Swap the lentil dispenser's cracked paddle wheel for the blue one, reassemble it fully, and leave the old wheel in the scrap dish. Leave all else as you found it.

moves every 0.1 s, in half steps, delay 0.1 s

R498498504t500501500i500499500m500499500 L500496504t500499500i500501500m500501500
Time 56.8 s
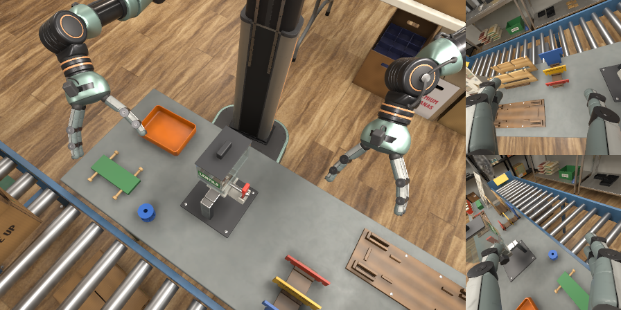C563 R438657344535558427406519471126t500425646i512574647m488574647e451639458 L573653316477568430429537560126t500575645i512426647m488426647e649580394

R500490513497496501500t500509500i500491500m500491500 L492492512505502498500t500491500i500509500m500509500
R505476527497488501500t500512500i500488500m500488500 L477484524513506495500t500488500i500512500m500512500
R507464541496482500500t500511500i500489500m500489500 L464474534520514492500t500489500i500511500m500511500
R504458546493478501500t500508499i500490499m500490499 L458468537523524489500t500492500i500511500m500511500e492464470
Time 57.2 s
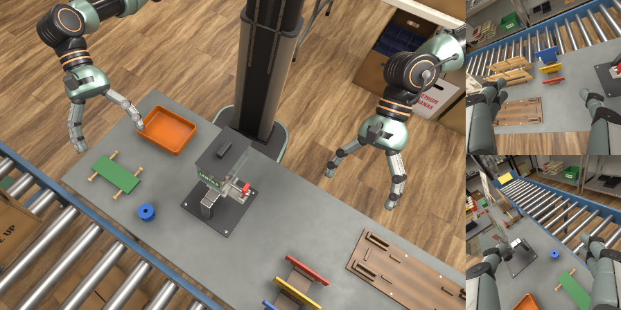C563 R440652349540557428409518463109t500436646i512562647m488562647e448639461 L569650320476575438433534566109t500564646i512437647m488437647e648577391

R505456549493476501500t500507500i500489500m500489500 L458464537522530486500t500493500i500511500m500511500e494504488
R508446557492472503500t500506500i500489500m500489500 L449458542524538492500t500494500i500511500m500511500e495530502
R512436571492466503500t500506500i500488500m500488500 L435454551526544501500t500494500i500511500m500511500e488558506
R513428578490462502500t500507500i500489500m500489500 L428448556526552510500t500494500i500511500m500511500e480566499
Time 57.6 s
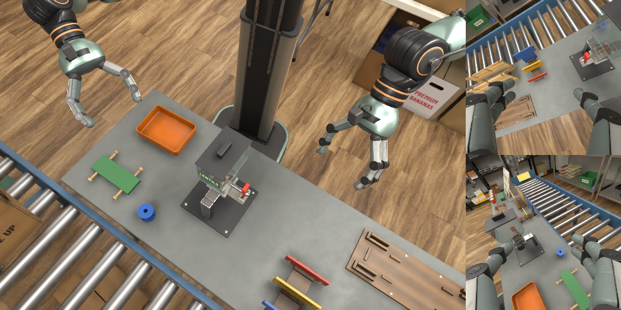C563 R442641361553554435418513444088t500444646i512549647m488549647e437636470 L557642329467585460456524587089t500556646i512450647m488450647e647582390

R513428578490462502500t500508500i500489500m500489500 L426448555525554517500t500493500i500511500m500511500
R513428578490460502500t500508500i500495500m500495500 L429444555522554524500t500492500i500504500m500504500
R512430577490460502500t500509500i500495500m500495500 L430442553519556529500t500491500i500505500m500505500
R511430574490462502500t500509500 L438440550515556534500t500491500
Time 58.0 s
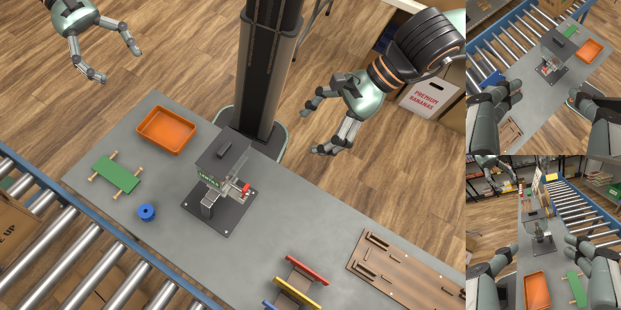C563 R446626378569552449437507422070t500453646i512540647m488540647e421627479 L541630342443582493493504600071t500547646i512459647m488459647e640597388

R512432571490464502500t500500499 L444440546513554537500t500502500i500501500m500501500
R513444560490470502500t500511498i500489498m500489498 L452442544512548539500t500494499i500508499m500508499
R509460545493478501500t500503500i500498500m500498500 L459446543511544541500t500496500i500501500m500501500
R505476527498488499500t500514499i500492499m500492499 L470456534509536536500t500496500
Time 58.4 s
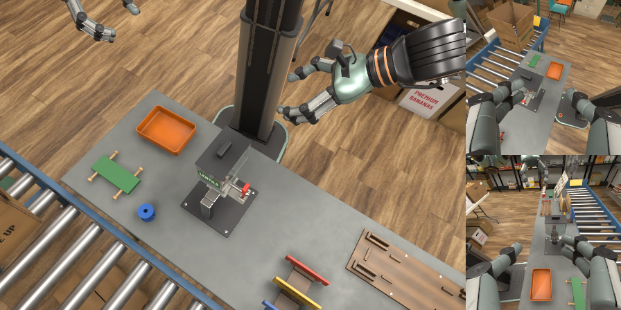C563 R448614391577550462455500410054t500462645i512533646m488533646e410616486 L530617352425562525530498595060t500542646i512464646m488464646e630609386

Rt500499501i500505501m500505501 L480466524507526528500t500496500i500501500m500501500
L489480514503514517500t500499500i500499500m500499500
L497492507501506507500
hold
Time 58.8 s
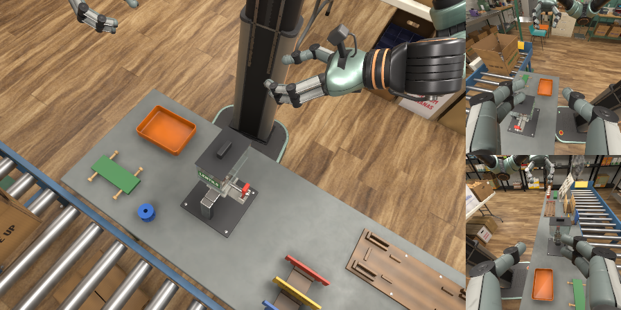C563 R448613392578550463457501410058t500462646i512537647m488537647e409615486 L526612356422550537543500590059t500539646i512463647m488463647e624615386

hold
hold
hold
R501498503
L503498504
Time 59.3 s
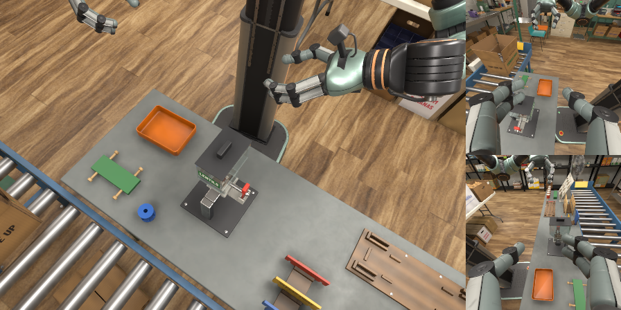C563 R448613392578550463457501410059t500461646i512538647m488538647e409615486 L526612356422550537543500590060t500539646i512462647m488462647e624615385

R502496505
hold
hold
hold
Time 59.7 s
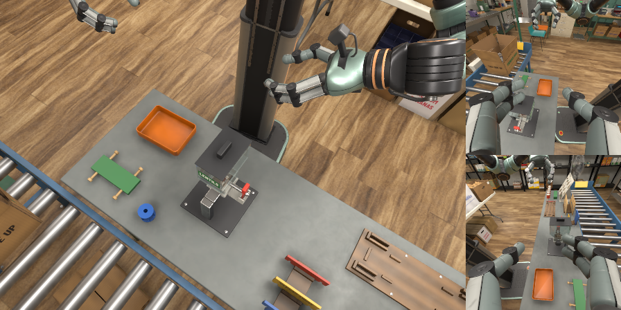C563 R449612392578550463457501410059t500461646i512538647m488538647e409614487 L527612356422550537543500590060t500539646i512462647m488462647e625614386

R501500503
R501508503e502512496 L501508503e498512499
R501522503e502528496 L501522503e498526499
R501536503e502542496 L501536503e498540499
R499546502e504548497 L501546503e496548503
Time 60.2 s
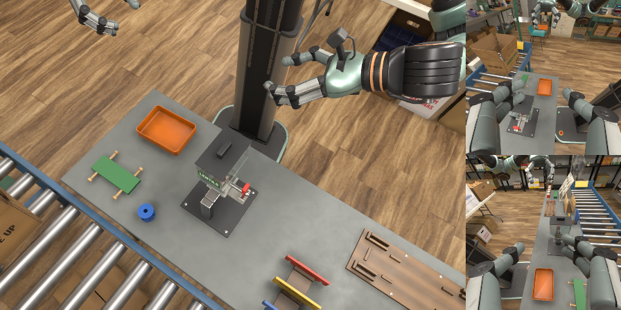C563 R449615392578550463457501410059t500461646i512538647m488538647e409617487 L527615356422550537543500590060t500539646i512462647m488462647e625617386

R499552502e507550499 L502552501e496550505
R501548503e504548500 L502546501e496546503
R501542503e503544499 L501540503e497544501
R501538503e501542498 L501538503500500500500e498542499
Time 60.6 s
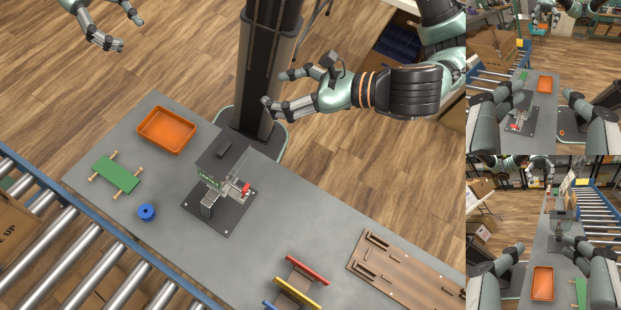C563 R448627392578550463457501410059t500461646i512538647m488538647e410629487 L526627356422550537543500590060t500539646i512462647m488462647e624629386

R501536503e499542497 L501536503e498542499
R501536503e499542497 L501538503e498542499
R501538503e501544498 L501540503e498542499
R501534503e499542497 L501534503e499540497
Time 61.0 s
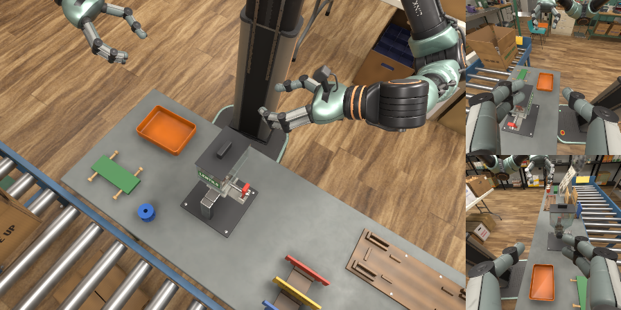C563 R448636392578550463457501410059t500461646i512538647m488538647e409638487 L526636356422550537543500591060t500539646i512462647m488462647e624638386

R501522503e495534496 L502522501e501532494
R501508503 L502508501
hold
hold
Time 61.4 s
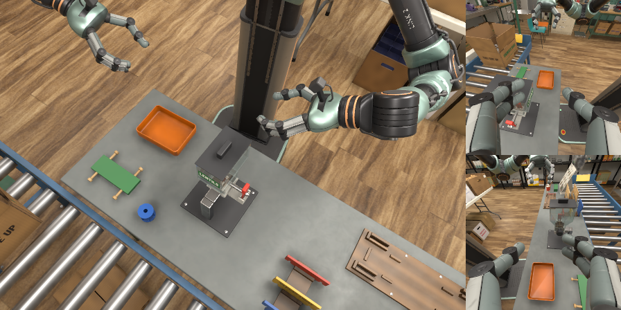C563 R448640392578550463457501410059t500461646i512538647m488538647e408642487 L526640356422550537543500591060t500539646i512462647m488462647e625642385

hold
hold
B500501499
B500508496
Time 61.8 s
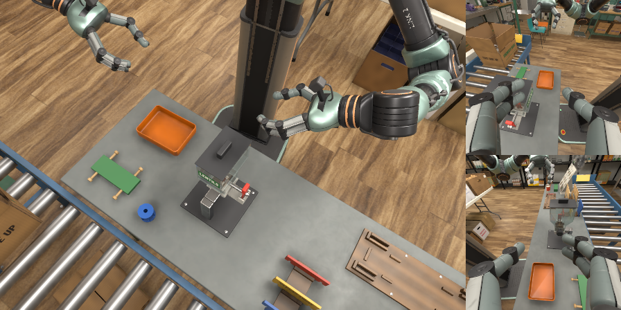C563 R448640392578550463457501410059t500461646i512538647m488538647e409642487 L526640356422550537543500590060t500539646i512462647m488462647e624642385

B500521491
B499536486
R515496496499500502500 B499547481
B500556477
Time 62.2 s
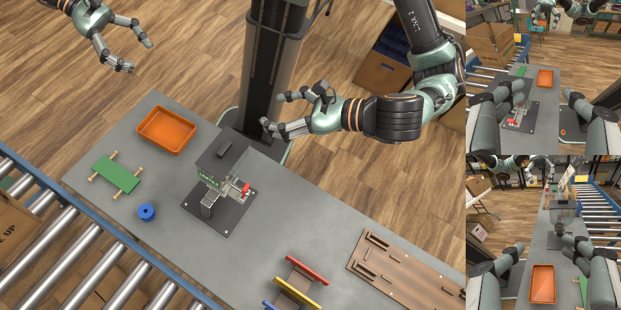C563 R454640391577550461454501411059t500461646i512538647m488538647e422642486 L531640352423551539545500589060t500539646i512462647m488462647e634641376

B500561475
B500560475
B500557476
L495498506 B500551479
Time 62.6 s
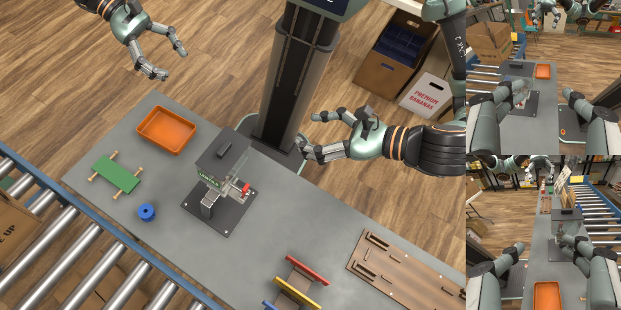C563 R475640384574550455448500415059t500461646i512538647m488538647e448642483 L549640340426550545552500585060t500539646i512462647m488462647e650642357

B499541482
B499530487
B500516493
hold
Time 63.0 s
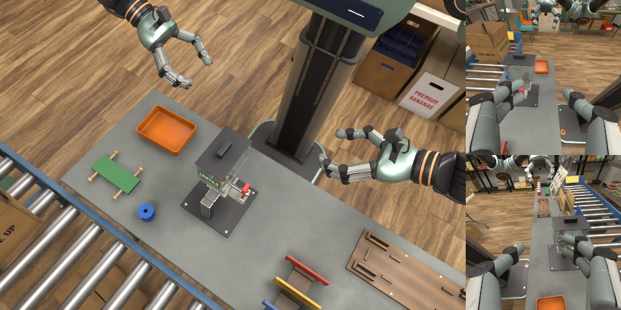C563 R486640380572550452444500417059t500461646i512538647m488538647e460642481 L557640333428550549556500583060t500539646i512462647m488462647e658642348

hold
hold
hold
hold
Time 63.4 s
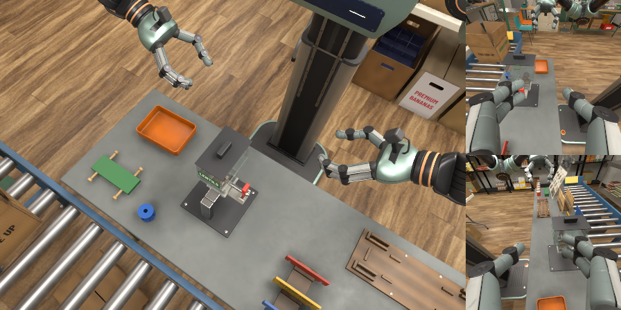C563 R484640381572550451444500417059t500461646i512538647m488538647e461642480 L556640333429550549556500583060t500539646i512462647m488462647e658642347

hold
hold
hold
hold
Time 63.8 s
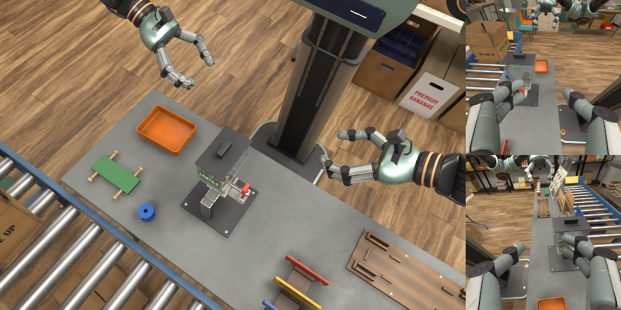C563 R486640380572550451444500417059t500461646i512538647m488538647e461642480 L557640332428550549556500583060t500539646i512462647m488462647e658642347

hold
R502518492497500505500t500503500i500498500m500498500 L492518498503500504500t500495500i500505500m500505500
R502540481497502510500t500508499i500494499m500494499 L478540494505500507500
R503562470495502515500t500503499i500497499m500497499 L464564487506500512500t500495500i500505500m500505500
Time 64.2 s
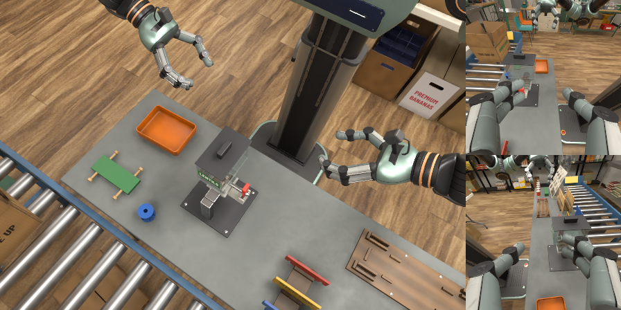C563 R485643379570551451444498417057t500463646i512537647m488537647e464647477 L555643332428548549556500583056t500537646i512464647m488464647e653648349

R500580462492502521500t500499500i500499500m500499500 L452580484506500514500t500495500i500505500m500505500
R500590458491502522500t500497500 L445592485511500514500t500496499i500503499m500503499
R501592456493502523500 L443594485511500514500t500487497i500510498m500510498
R500590458493504523500 L445592485508500515500t500496499i500503499m500503499
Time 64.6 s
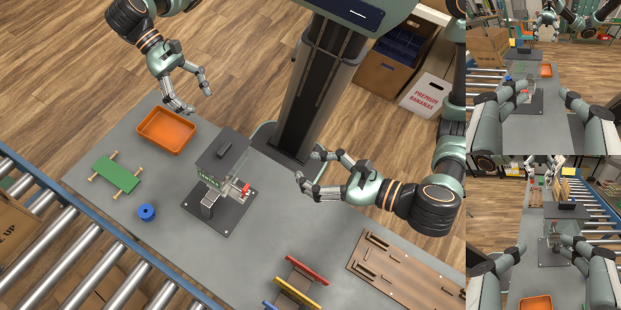C563 R485661370562558447444485419054t500464645i512535647m488535647e479660467 L544660329423536553556499583045t500531645i512470646m488470646e634661359

R501594456492504525500 L445594485510498516500t500490498i500508499m500508499
R502590459493502523500 L449590486508498515500t500505501i500497501m500497501
R503582461492502521500 L453582486507498512500
R501564470494502517500 L461564490506500510500
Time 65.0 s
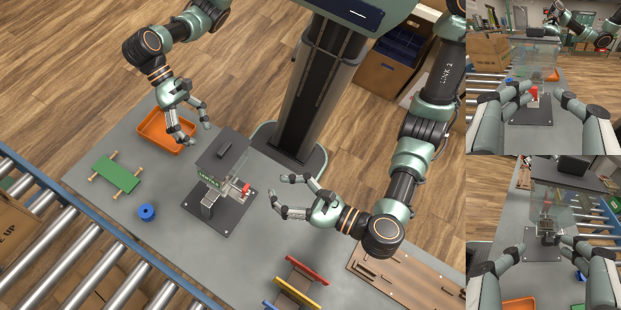C563 R485681361551564443446472421054t500464645i512535647m488535647e495667459 L532680325419522555556500583034t500526644i512474646m488474646e618664361

R501542480496502513500 L474544494504500506500
R500520491 L487522498
L497504501500498500500
hold
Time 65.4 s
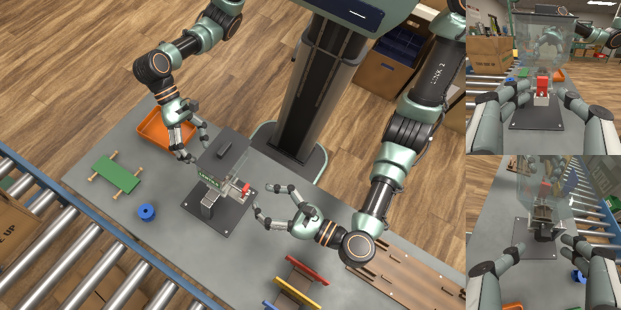C563 R484690356545566441448466422054t500464645i512535647m488535647e499668457 L527689324419517556557500582042t500530645i512471646m488471646e613664360

hold
hold
hold
L502498501
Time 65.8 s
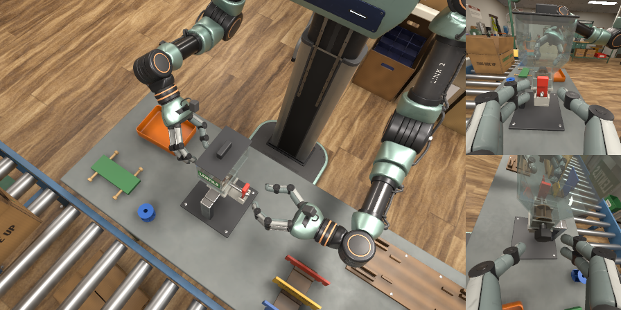C563 R484690357545566440448466422054t500464645i512535647m488535647e499668457 L527689324418517555556500583042t500530645i512471646m488471646e613664360

R500498500
hold
hold
hold
R507506495496500505500t500501500i500499500m500499500 L489502508t500496500i500504500m500504500
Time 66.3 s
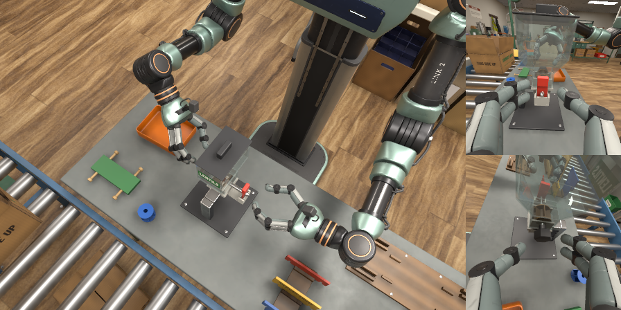C563 R484690356545566440448466422054t500464645i512535647m488535647e499668457 L527688324418517555556500583042t500530645i512471646m488471646e613664360

R516518485490500506500t500508499i500494499m500494499 L478504518
R523528480487500509500t500502500i500498500m500498500 L468506525i500504500m500504500
R524530478484500510500t500509499i500492499m500492499 L465508525t500496499i500503499m500503499
R520526481486502511500t500499501i500500501m500500501 L469506523t500499500i500501500m500501500
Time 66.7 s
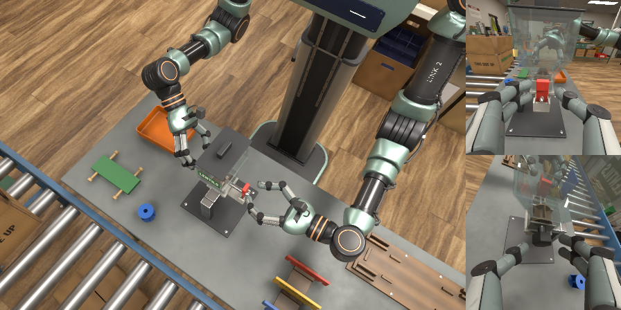C563 R488694352542564435450457425047t500468645i512532646m488532646e505669456 L522690327418517555556500583035t500526645i512475646m488475646e610664362

R513518486489502508500 L477504515t500495499i500504499m500504499
R508508493494500504500 L488502510t500501501i500499501m500499501
Ri500501500m500501500 Lt500496500i500503500m500503500
R501498503 Lt500502501i500499501m500499501
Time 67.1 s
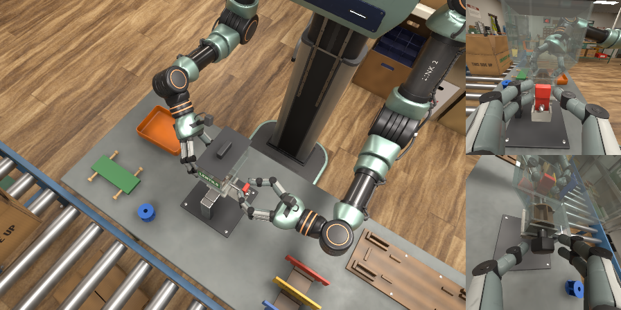C563 R490698349539561431451450428047t500468646i512531647m488531647e511670456 L517691330418517555556500583031t500524645i512476646m488476646e606665364

R501498503t500505500i500495500m500495500 L502498501t500497500i500503500m500503500
Ri500494500m500494500 Lt500496500i500504500m500504500
Rt500505500 Lt500496500i500505500m500505500
Rt500506500i500494500m500494500 Lt500496500i500504500m500504500
Rt500505500i500494500m500494500 Lt500496500i500504500m500504500
